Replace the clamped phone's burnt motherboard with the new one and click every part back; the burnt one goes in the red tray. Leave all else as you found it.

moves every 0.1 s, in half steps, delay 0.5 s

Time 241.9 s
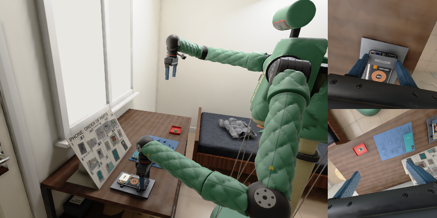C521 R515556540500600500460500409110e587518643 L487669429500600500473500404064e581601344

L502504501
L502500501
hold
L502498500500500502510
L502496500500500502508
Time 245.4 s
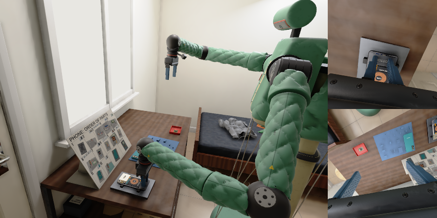C521 R515556540500600500460500409110e586518642 L487671429500600500473500404024e581602345

L504468507
L503468532
L500476560499502502540
L497486583498502500540
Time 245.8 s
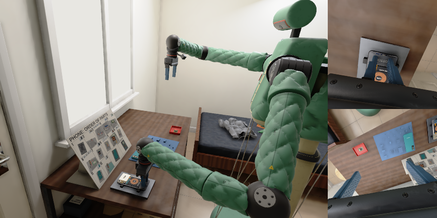C521 R514556540500600500460500409110e586518642 L487671429500600500473500404024e581602345

L494492596500502500540
L493496598500502500540
L494496596500502500540
L496498596500502500524
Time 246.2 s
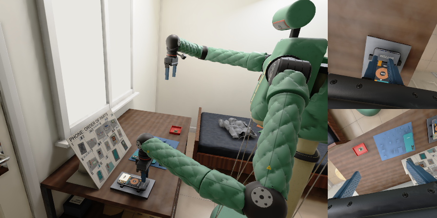C521 R515556540500600500459500409110e587518643 L487666433500600500473500404024e580601345

L496500597
L496502597
L494506598500502502500
L495512592
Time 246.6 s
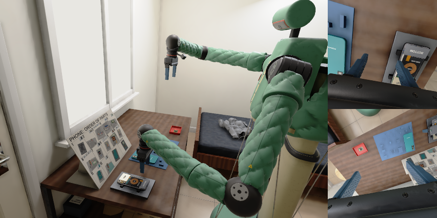C521 R514556540500600500460500409110e586518643 L485665454500600500471500404078e572611359

L497518581
L498526554500502500500
L500532527
L502524508
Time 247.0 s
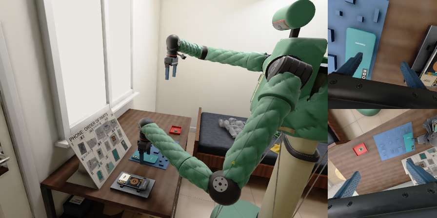C521 R515556540500600500460500409110e586518643 L483666475500600500470500404092e565619376

L502510501
hold
L502498501
hold
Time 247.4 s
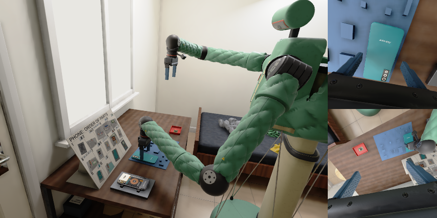C521 R514556540500600500460500409110e586518642 L481671490500600499469499405092e561624390

hold
L502500500
L502504500
L502506500
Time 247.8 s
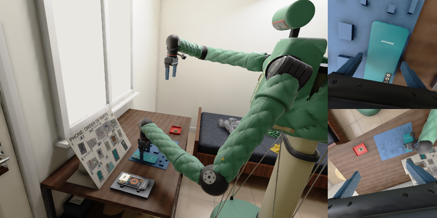C521 R515556540500600500460500409110e586518642 L481674490500600500469500405092e561625392

L502504500
L502502501
L502502501
hold
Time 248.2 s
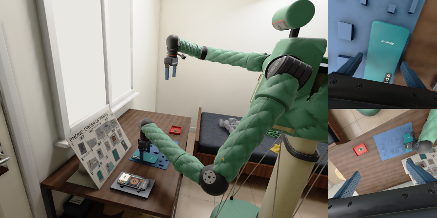C521 R515556540500600500460500409110e586518642 L481675490500600500469500405092e561625392

hold
hold
L502496501500500500468
hold
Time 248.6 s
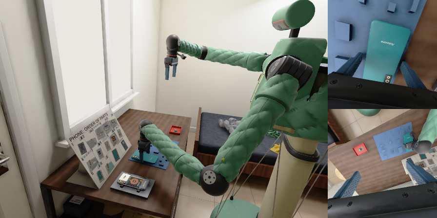C521 R515556540500600500460500409110e586518642 L481676490500600500469500405092e561626392

hold
hold
hold
hold
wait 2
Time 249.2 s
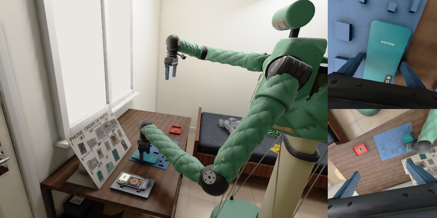C521 R515556540500600500460500409110e586518642 L481677490500600500469500405080e561626392

L502482500
L501468498
L500456484
L498454467
L492462442500498500500
L489474420
L487484411500498500500
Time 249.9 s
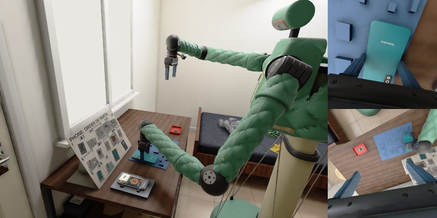C521 R515556540500600500460500409110e586518642 L481675490500600500469500405076e561625392

L487488411
L488492413500498500500
L488494414e508468449
L487496411
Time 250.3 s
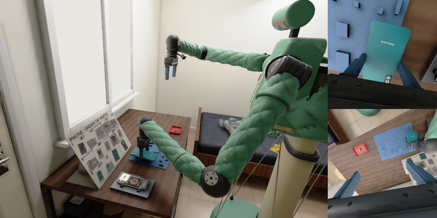C521 R515556540500600500460500409110e586518642 L480667483500600500469500405076e561622386

L487496411500498500500
L487500413
L489504418498498500500
L491508436
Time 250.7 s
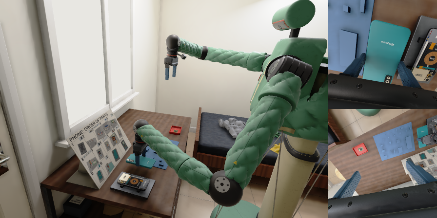C521 R515556540500600500460500409110e586518643 L477665463500600500471500404076e565615372

L494512458500498502500
L499510478
L501506494
L502502500498500500500
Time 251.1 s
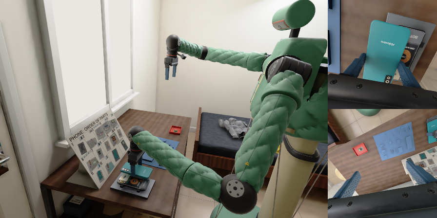C521 R515556540500600500460500409110e586518643 L474665443500600500472500404076e569607359

hold
hold
L502500501
L502506501
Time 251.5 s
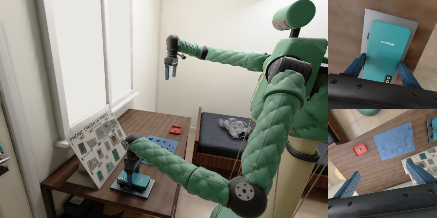C521 R515556540500600500460500409110e587518643 L472668433500600500473500404076e572604354

L502508501
L502506500
L504504499
L504502501
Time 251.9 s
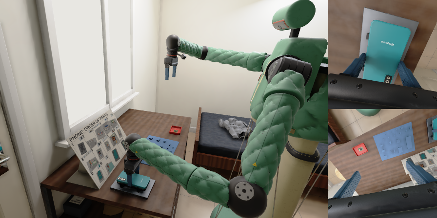C521 R515556540500600500460500409110e587518643 L472669433500600500473500404076e572605354

L502502501
L502506500
L502510500
L502514500
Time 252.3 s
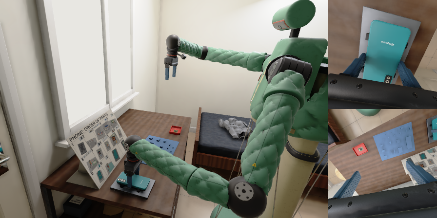C521 R515556540500600500460500409110e587518643 L472671433500600500473500404076e572605354

L502518501
L502522501
hold
hold
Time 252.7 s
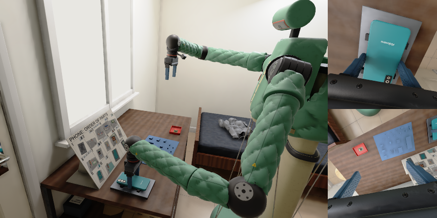C521 R515556540500600500460500409110e587518643 L472672433500600499473499404076e572606355

L504512501
L504502501
L504496501
L504492501
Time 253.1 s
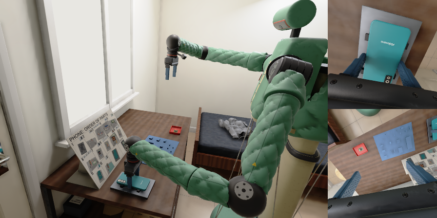C521 R515556540500600500460500409110e586518642 L472672433500600499473499404076e572606355

hold
L504490501
hold
hold
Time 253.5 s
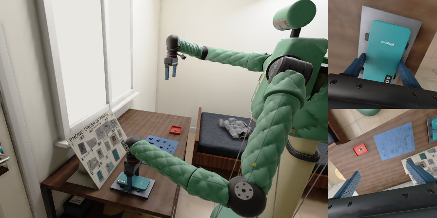C521 R514556540500600500460500409110e586518642 L472672433500600499473499404076e572606355

L504490501502500500524
hold
hold
hold
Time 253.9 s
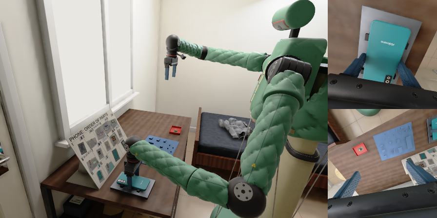C521 R514556540500600500460500409110e587518643 L472672433500600499473499404076e572606355

L502496500
L500486500
L500470500
L502448501
L507432503
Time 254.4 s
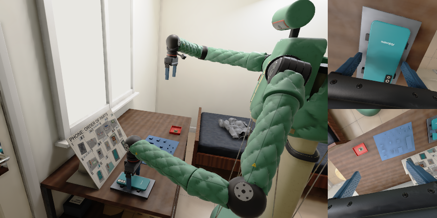C521 R515556540500600500460500409110e587518643 L472671433500600500473500404100e572605354

L511428504
L515426505
L524430507
L533436509
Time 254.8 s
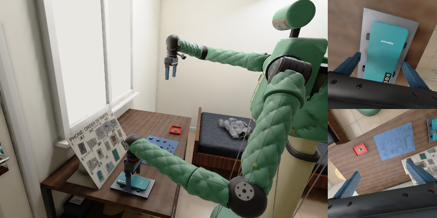C521 R515556540500600500460500409110e587518643 L472668433500600500473500404100e572605354

L544448512
L555462514
L555482514
L546500512
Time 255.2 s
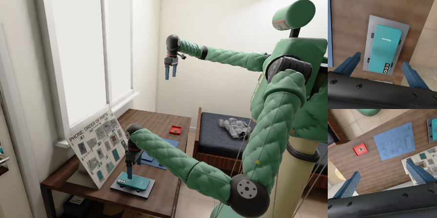C521 R515556540500600500460500409110e587518643 L474654433500600500473500404100e570599350

L529508508
L513506503
hold
hold
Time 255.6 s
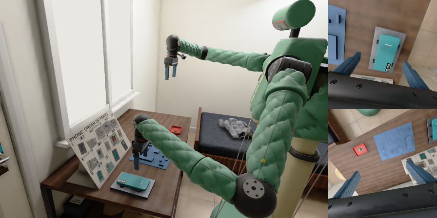C521 R515556540500600500460500409110e587518643 L483643436500600500473500404100e572595346

hold
L502496501500498500500
hold
L502496500500500500500
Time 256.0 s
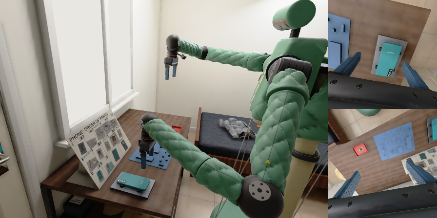C521 R515556540500600500460500409110e587518643 L489644438500600500473500404100e575595344

hold
hold
hold
hold
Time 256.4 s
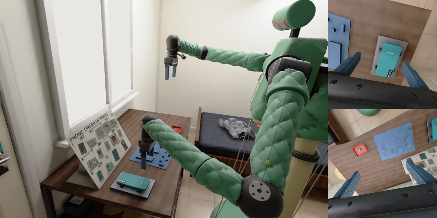C521 R515556540500600500460500409110e587518643 L489644438500600500474500404100e575596344

hold
hold
hold
hold
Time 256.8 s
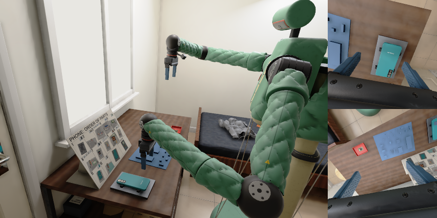C521 R515556540500600500460500409110e587518643 L489644438500600500473500404100e575596344

hold
hold
hold
hold
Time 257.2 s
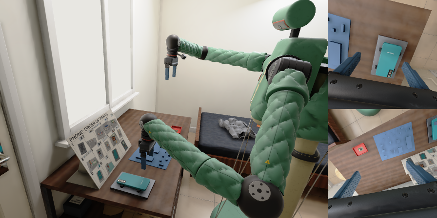C521 R515556540500600500460500409110e587518643 L489644438500600500473500404100e575596344

done
